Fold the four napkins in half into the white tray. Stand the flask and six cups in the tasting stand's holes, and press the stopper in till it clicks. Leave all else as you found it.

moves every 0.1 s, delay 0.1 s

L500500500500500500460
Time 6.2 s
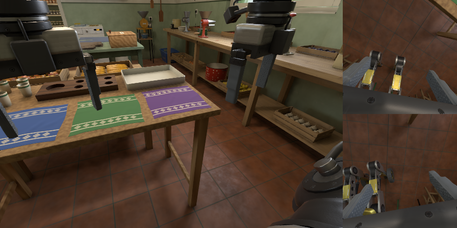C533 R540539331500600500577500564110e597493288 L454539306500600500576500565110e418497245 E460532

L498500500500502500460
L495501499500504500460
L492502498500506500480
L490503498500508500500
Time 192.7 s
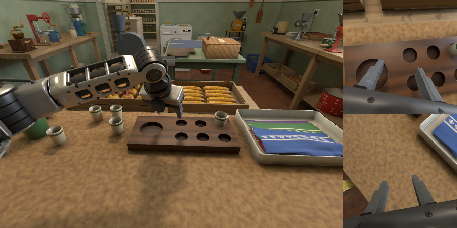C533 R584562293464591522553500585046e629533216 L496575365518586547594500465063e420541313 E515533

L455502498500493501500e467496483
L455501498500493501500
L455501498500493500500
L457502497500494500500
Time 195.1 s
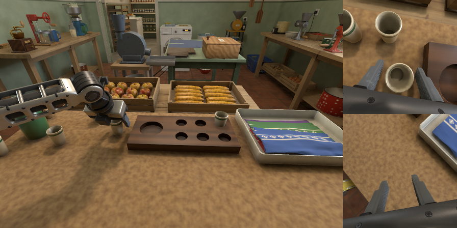C533 R584561293464591522553500585046e629533216 L452589370506587549599500487063e394545296 E515533

hold
L500500500500500500496
hold
L500500500500500500496
hold
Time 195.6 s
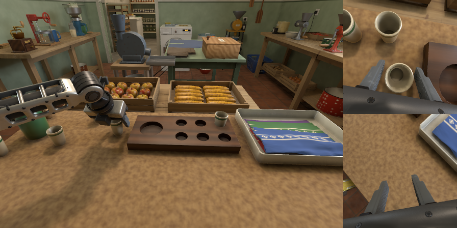C533 R584561293464591522553500585046e629533216 L452589370506587549599500487054e394545296 E515533

L500500500500500500496
hold
L500500500500500500496
hold
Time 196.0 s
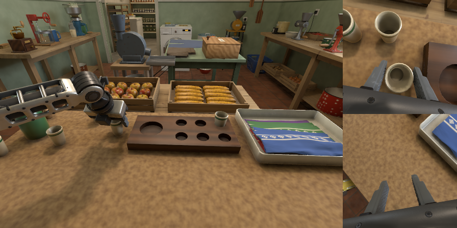C533 R584561293464591522553500585046e629533216 L452589370506587549599500487046e394545296 E515533

L500500500500500500496
hold
L500500500500500500496
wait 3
L500492500e500493501
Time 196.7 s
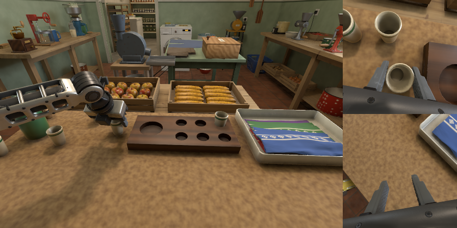C533 R584561293464591522553500585046e629533216 L452589370506587549599500487044e394545296 E515533

L500484500
L502477501
L506475501500501500500
L514477501500502500500
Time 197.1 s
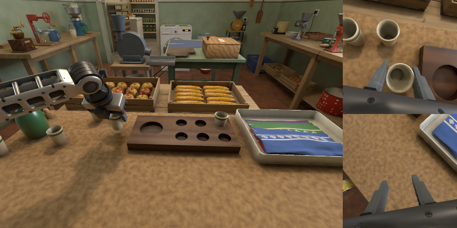C533 R584561293464591522553500585046e629533216 L453582370506587549599500487044e394542297 E515533

L524481502500503500500
L535489503500505500500
L543495503500507500500
L547499503500508500500
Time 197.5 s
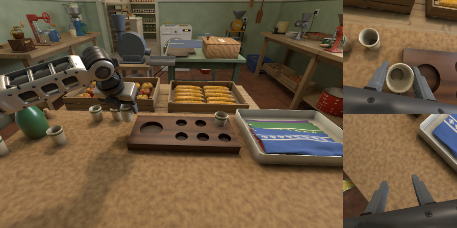C533 R584561293464591522553500585046e629533216 L465576371509587549598500481044e400541302 E515533

L548499503501507500500
L548499503501507500500e533499518
L548499503500507500500e533496516
L548500503500508499500
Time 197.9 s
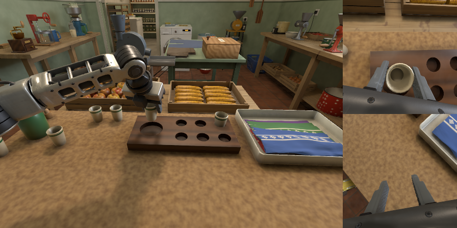C533 R584562293464591522553500585046e629533216 L486575373514587548595501470044e414541311 E515533

L548500503500508499500
L548499502500507500500
L548499502500507500500
L546500503501507500500
